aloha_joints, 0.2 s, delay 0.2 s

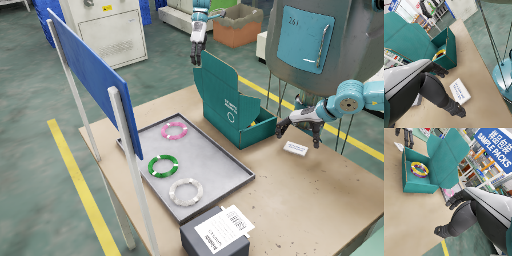R joints 42 97 -61 136 70 -33 10, 338 -309 162, 0 0 -100, 79 61 0, 61, tips 15 9 124, 21 85 125, 4 84 125. L joints 45 67 -78 126 60 -36 -10, 314 182 49, 0 -1 -100, -37 93 -1, 96, tips 15 9 124, 21 -103 125, 4 -103 126. Torso joints 363. Base. Camera 958 603 657, -41 -68 -61, -83 56 -6
[0.777, 1.178, -1.362, 2.203, 1.048, -0.636, -0.172, 1.00, 0.015, 0.009, 0.124, 0.021, -0.103, 0.125, 0.004, -0.103, 0.126, 0.731, 1.685, -1.057, 2.373, 1.220, -0.581, 0.174, 0.63, 0.015, 0.009, 0.124, 0.021, 0.085, 0.125, 0.004, 0.084, 0.125, 0.363, 0.000, 0.000, 0.000]

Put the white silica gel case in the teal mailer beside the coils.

[0.773, 1.172, -1.366, 2.192, 1.048, -0.629, -0.182, 1.00, 0.016, 0.010, 0.124, 0.021, -0.102, 0.125, 0.004, -0.103, 0.126, 0.731, 1.684, -1.057, 2.373, 1.220, -0.581, 0.174, 0.64, 0.015, 0.009, 0.124, 0.021, 0.085, 0.125, 0.004, 0.085, 0.125, 0.363, 0.000, 0.000, 0.000]
